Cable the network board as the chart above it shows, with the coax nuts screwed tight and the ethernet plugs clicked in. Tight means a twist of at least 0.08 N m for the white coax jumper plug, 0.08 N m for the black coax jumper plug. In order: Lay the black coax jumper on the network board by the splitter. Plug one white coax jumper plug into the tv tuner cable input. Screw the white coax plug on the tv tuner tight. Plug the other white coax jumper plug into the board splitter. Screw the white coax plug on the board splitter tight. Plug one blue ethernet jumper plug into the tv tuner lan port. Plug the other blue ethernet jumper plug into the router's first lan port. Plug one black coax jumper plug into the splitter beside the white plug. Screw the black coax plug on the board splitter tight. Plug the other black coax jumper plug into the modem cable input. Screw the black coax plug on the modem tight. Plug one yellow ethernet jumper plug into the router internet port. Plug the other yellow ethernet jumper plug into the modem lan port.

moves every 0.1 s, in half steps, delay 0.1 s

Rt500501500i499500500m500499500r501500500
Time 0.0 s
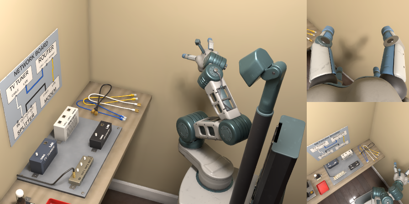C537 R576735640501550587599514491160t500407658i593500658m500593658r407500658e593739530

R489506491500492497500t500512500i488500500m500488500r512500500
R471514478499480494500
R448522462495466491500t500511499i489500499m500489499r511500499
R428528453492452485500t500510499i490500499m500490499r510500499
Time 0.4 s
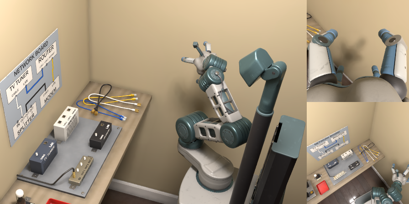C537 R573736638497550587599512497149t500417658i584500658m500584658r416500658e595741529

R417532449487444481500t500511500i489500500m500489500r511500500
R414534450481444479500t500512500i488500500m500488500r512500500
R412534450480444478500t500513500i488500500m500488500r512500500
R410534449481442476500t500512500i488500500m500488500r512500500
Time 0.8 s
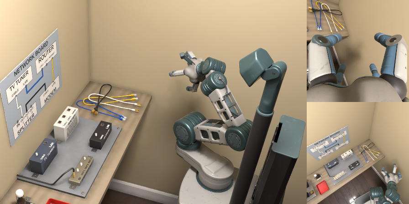C537 R553744626471561573593499538120t500432657i570500658m500570658r430500658e600745530

R411532447484440476500t500512500i488500500m500488500r512500500
R413532445486440473500t500512500i488500500m500488500r512500500
R413534445491440474500t500512500i488500500m500488500r512500500
R413536445494438476500t500512500i488500500m500488500r512500500
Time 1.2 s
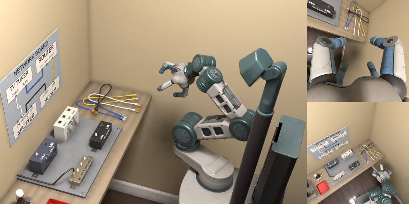C537 R534752614457575550567489573090t500447657i556500658m500556658r444500658e604741539

R417536444495438478500t500512500i488500500m500488500r512500500
R415536442498438480500t500512500i488500500m500488500r512500500
R412538443497438485500t500512500i488500500m500488500r512500500e516454633
R417540444496440489500t500512500i487500500m500487500r513500500e512434630
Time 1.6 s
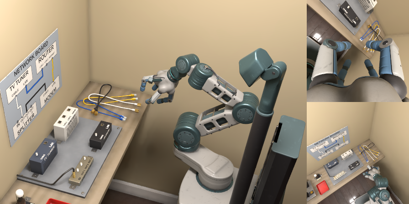C537 R515760601452583528526483595061t500462657i542500658m500542658r458500658e607734557

R421540442495444493500t500512500i487500500m500487500r513500500e493422593
R421542432493446499500t500511500i487500500m500487500r513500500
R423546430489448501500t500505500i488500500m500488500r512500500
R424546434486450504500t500504500i494500500m500494500r506500500
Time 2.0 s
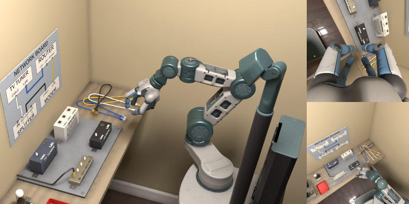C537 R498769588451587505485486598032t500477658i527500658m500527658r473500658e603719576

R422544438485450503500t500502499i498500499m500498499r502500499
R421544439485450503500t500507498i493500497m500493497r507500497
R424542444487452500500t500501500i498500500m500498500r502500500
R432536451491456495500t500499501
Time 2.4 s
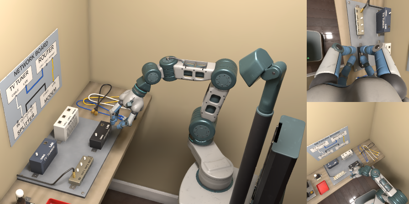C537 R482778574453586479451494587020t500481656i520500656m500520656r480500656e585711579

R444528464494464495500
R459520474498474496500
R477510486498486499500
R488504493498494499500
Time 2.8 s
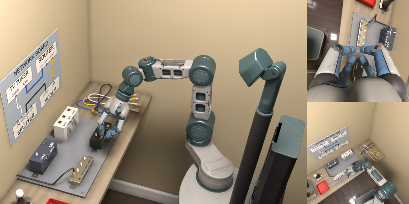C537 R472784566464587467432499573023t500479658i521500658m500521658r479500658e564711582

hold
hold
hold
B501500499
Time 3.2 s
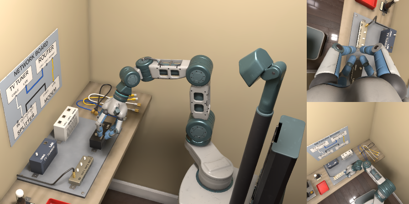C537 R471784566464587466431500572023t500479658i521500658m500521658r479500658e561711582

R500500500 B505500492
B512500479
B520499464
R499502504 B527499452
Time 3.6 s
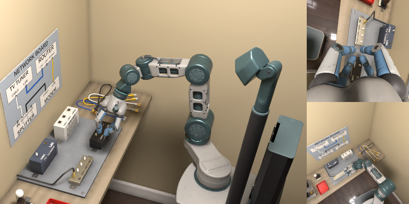C537 R470784570463587467433500574023t500479658i521500658m500521658r479500658e560711584

B532498443
B537498436
R500500503 B540497430
B542497428
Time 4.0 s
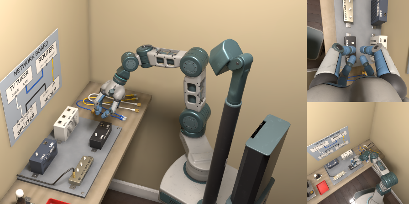C537 R465784604457587475449500586023t500479658i521500658m500521658r479500658e557711598

B541497429
B540497434
B537498438
B532498447
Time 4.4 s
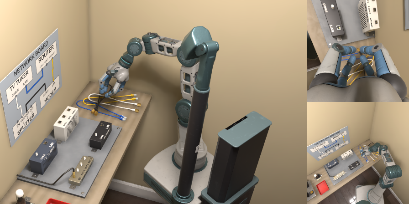C537 R467784638453587483467500594023t500479658i521500658m500521658r479500658e556711615

B525499456
B518499468
R500498497 B511499481
R498498496
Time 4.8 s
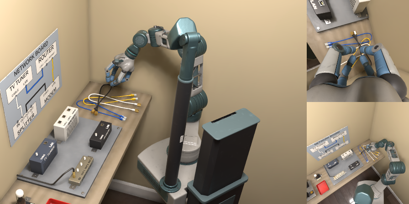C537 R472784662451587490481500598023t500479658i521500658m500521658r479500658e557711627

hold
hold
hold
R485516493495494496500 B500500500
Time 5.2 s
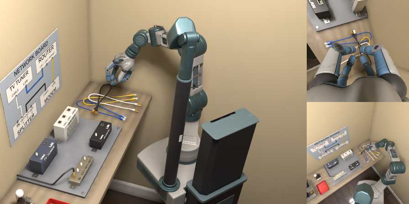C537 R472784663451587491481500598023t500479658i521500658m500521658r479500658e557711627

R467532483491486492500
R448550478488478490500
R439560473485472487500
R436566470483472486500
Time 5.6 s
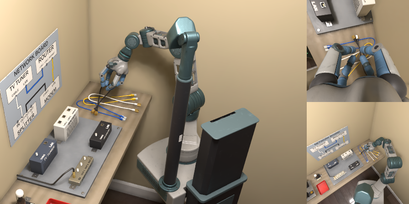C537 R464792658459589479470508595023t500479658i521500658m500521658r479500658e548713633

R438570472484474484500
R449570481487482481500
R462564489488490480500
R478550498491494482500
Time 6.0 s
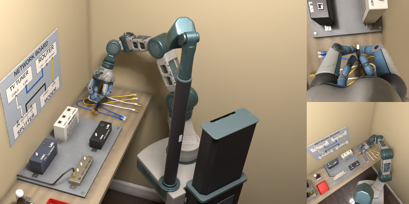C537 R453806653475590463457524587023t500479658i521500658m500521658r479500658e526722645

R487534503496498486500
R496518502499500492500
R499508502
hold
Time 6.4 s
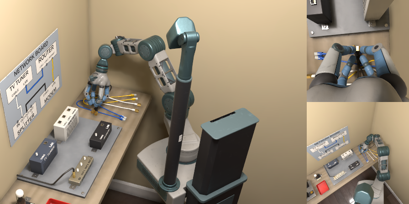C537 R451813653484590460458531585023t500479658i521500658m500521658r479500658e516728650

hold
hold
R500512503500502500500
R502524507
R501526506
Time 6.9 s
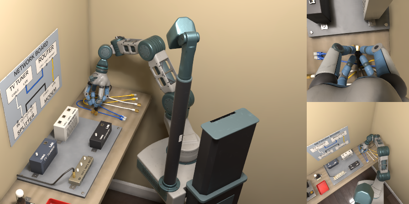C537 R451814653484590460458530586023t500479658i521500658m500521658r479500658e515729650

R500522503
R501516498
R502510501
hold
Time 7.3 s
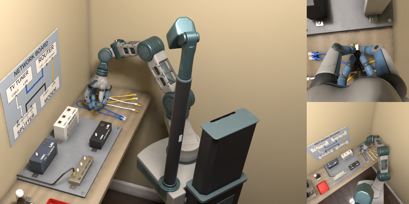C537 R451819654484590460458531586023t500479658i521500658m500521658r479500658e515730651

R500500500
hold
hold
Rt500507500i493500500m500493500r507500500
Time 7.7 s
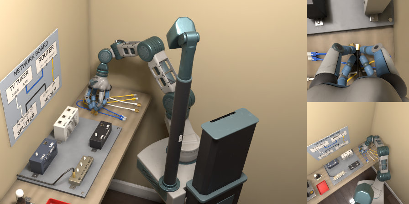C537 R451819654484590460458530586023t500479658i521500658m500521658r479500658e515730651

Rm500488496r512500496
Rm500487495r513500495
Rm500486493r514500493
Ri498500500
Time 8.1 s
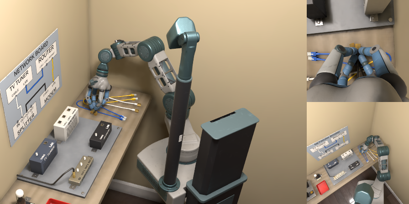C537 R451819654484590460458530586010t500486658i515500658m500515657r485500657e515730651

Ri497500499m500487493r513500493
Rt500501499i496500498m500487493r513500493
Rt500502499i495500498
Ri495500498
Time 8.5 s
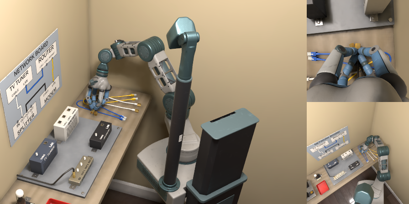C537 R451819654484590460458530586009t500486658i514500658m500513656r487500656e515730651

Rt500502499
Ri498500499
Rt500501500i501500500
Rt500499500i502500500
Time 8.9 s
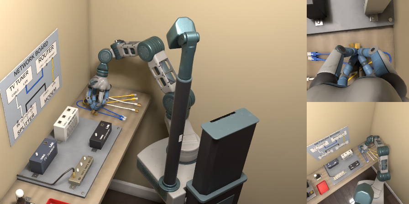C537 R451819654484590460458530586007t500487657i511500657m500513656r487500656e515730651

R500498500
R500494500t500499500
R500488500i502500501
R500484500i502500502
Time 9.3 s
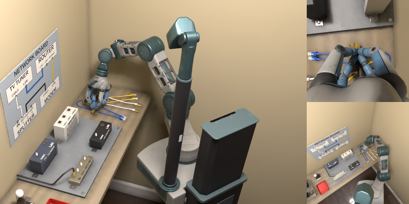C537 R451819654484590460458530586008t500486657i513500657m500513656r487500656e515730651

R500480500
R500476500i500500501
R500480500i499500499
R500490500
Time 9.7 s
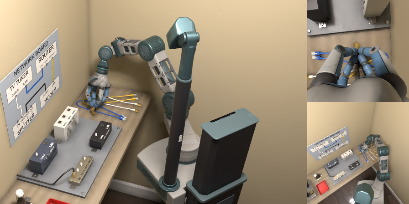C537 R451815654483590460458530586008t500486657i515500659m500513656r487500656e515729650

hold
hold
R502494501508502496500
R502488501518502491500
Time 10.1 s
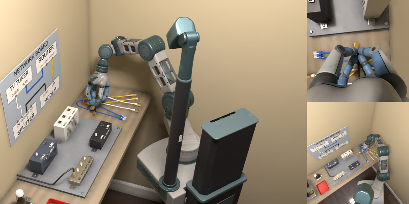C537 R451813654484590460458530586008t500486657i514500658m500513656r487500656e515728650

R500482500526498488500
R496480499533496486500
R493480502537498487500
R495478503539500488500
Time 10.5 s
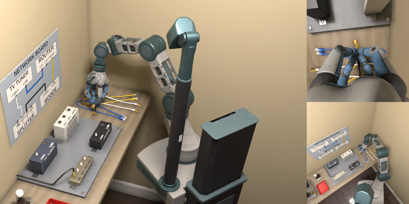C537 R451810655491597476460518590008t500486657i514500657m500513656r487500656e516724642

R499482507537500487500
R502486510537500487500
R501488511537500487500t500500501
R500488516540500486500
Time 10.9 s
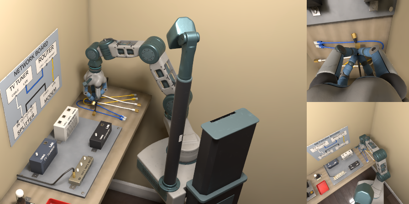C537 R451807657500600502460498592008t500486657i514500657m500513656r487500656e515721631

R502490517541500488500t500500501
R503492518540498486500
R503490521540498486500t500501500
R502490523540496484500
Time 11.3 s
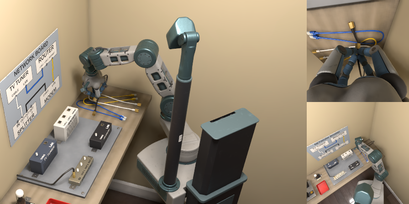C537 R451804662508595529459477588008t500486658i514500657m500513656r487500656e509720622

R505488522540496484500t500501498
R505482522540494484500i499500500
R505474525538494482500
R505466525537494484500
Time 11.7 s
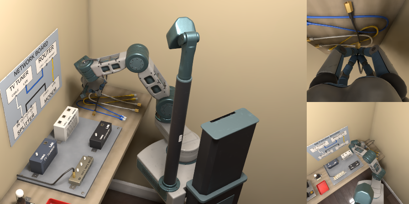C537 R452801667516583554453459578008t500487657i514500657m500513656r487500656e499722615

R505456522533492486500
R506448521526492488500t500500501
R506448515518492494500
R504454508510494498500t500500502e507480488
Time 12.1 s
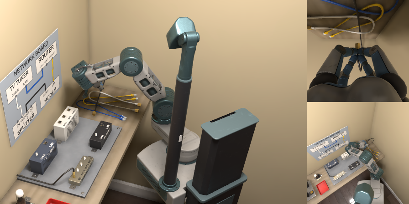C537 R454792672520567571444448565008t500486657i514500658m500513656r487500656e494723610

R505464504506496499500e506480487
R500476500e503488490
R499486502t500501500i499500499e499494494
Rt500501498e498496496
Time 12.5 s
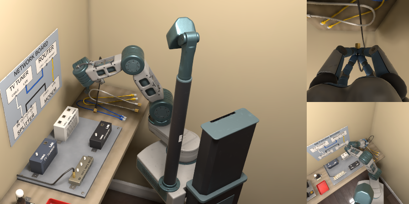C537 R454784674518564575442446560008t500486659i514500658m500513656r487500656e496720608

Rt500501497
Rt500501496
Rt500500497i501500500
Rt500500499i501500501
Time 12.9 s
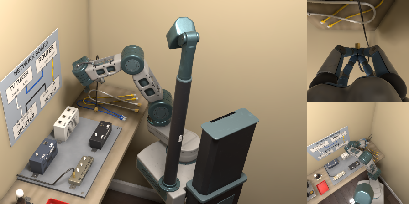C537 R454783674518563575442445560008t500487656i513500657m500513656r487500656e496719608

Rt500499502
Rt500499503
Rt500499503
Rt500500503
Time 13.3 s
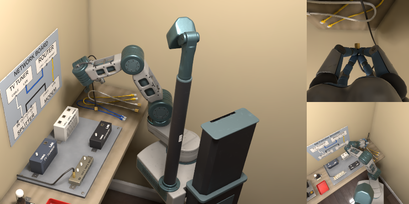C537 R454783674518563575442445560008t500486657i514500658m500513656r487500656e496719608

hold
Rt500501501
Rt500502499
Rt500503496
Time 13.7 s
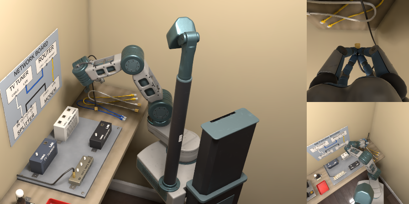C537 R454783674518563575442445560009t500486660i514500658m500513656r487500656e496719608

Rt500501495
Rt500499496
Rt500499497
Rt500499501r514500492
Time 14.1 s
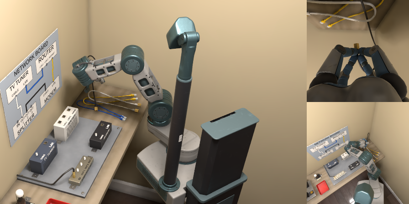C537 R454783674518563575442445560007t500487655i514500658m500513656r487500656e496719608

Rt500500503r514500493
R503494497501498498500r513500493
R502488494e505490488
R497476487500496500500t500500501e505486481
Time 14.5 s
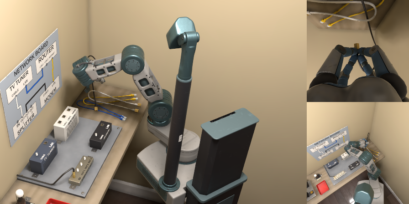C537 R454783674518563575441445560008t500486657i514500658m500513656r487500656e496719608

R493464481499496502500e508486478
R494456476500494503500e512486476
R495454475502494501500t500501500e513486475
R496454471500494500500e513486472
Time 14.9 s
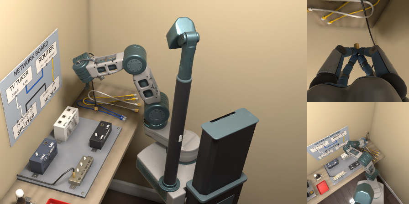C537 R453775669514563576439445557008t500486658i514500658m500513656r487500656e498716603

R498456467500494500500e512488471
R497456466500494500500t500501499e510492466
R494456466501494498500t500501498e505494463
R491456467501494498500e502494454
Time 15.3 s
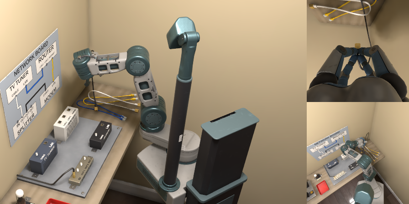C537 R452765663510564576437445555008t500486658i514500658m500513656r487500656e501714597

R494456466503494500500e501494446
R495458465503494500500i499500499e500496440
R497458463500494500500t500501500e499498439
R497462469500496500500t500500501i498500498e496500445
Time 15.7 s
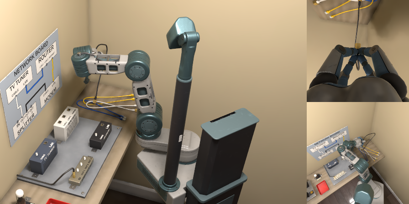C537 R451756655507563577434445551008t500487656i514500658m500513656r487500656e501712586

R499468473501496498500t500500502i497500498e494502454
R498478483t500500503i496500498e494502466
R498488490t500500502e497502479
R498494496502500501500e499500489
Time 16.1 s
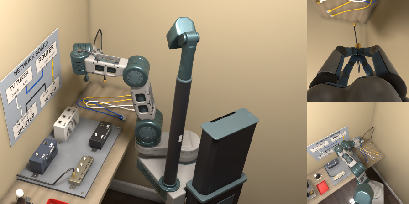C537 R450750650505564577432446549008t500486659i513500657m500513656r487500656e500712576

Re499502492
hold
hold
hold
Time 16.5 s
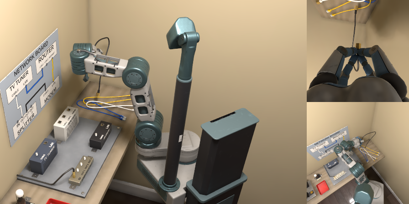C537 R450750650505563577432445549008t500486660i512500656m500513656r487500656e500713574

hold
hold
hold
hold
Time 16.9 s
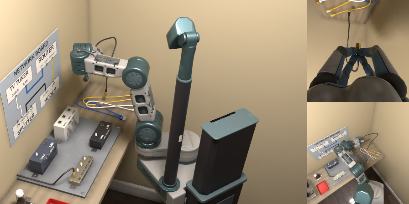C537 R450750650505563577432445549008t500486660i512500656m500513656r487500656e500713574

hold
hold
hold
hold
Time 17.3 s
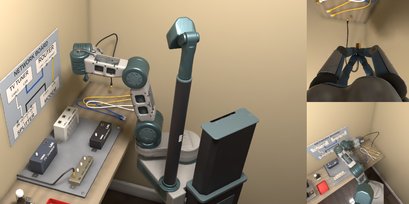C537 R450750650505563577432445549008t500486660i512500656m500513656r487500656e500713574

hold
hold
hold
hold
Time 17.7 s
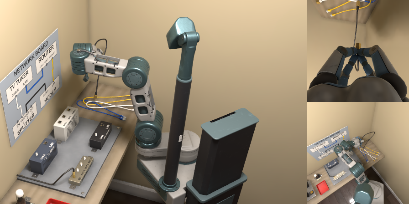C537 R450750650505563577432445549008t500486660i512500656m500513656r487500656e500713574

hold
hold
hold
hold
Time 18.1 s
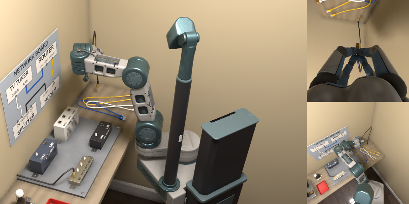C537 R450750650505563577432445549008t500486660i512500656m500513656r487500656e500713574

hold
hold
hold
hold
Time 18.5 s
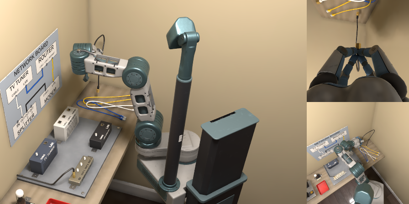C537 R450750650505563577432445549008t500486660i512500656m500513656r487500656e500713574

hold
hold
hold
hold
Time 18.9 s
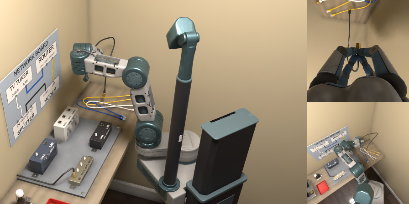C537 R450750650505563577432445549008t500486660i512500656m500513656r487500656e500713574

hold
Rt500500496i503500502m500487493
Rt500500497i505500503
Rt500500496
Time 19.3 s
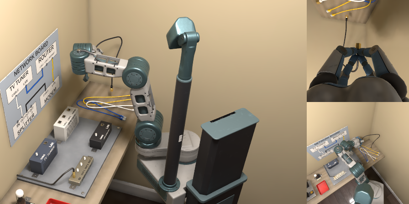C537 R450750650505563577432445549008t500486658i512500657m500513656r487500656e500713574

Ri506500503
Rt500500501i503500502
Ri500500501
Ri497500499
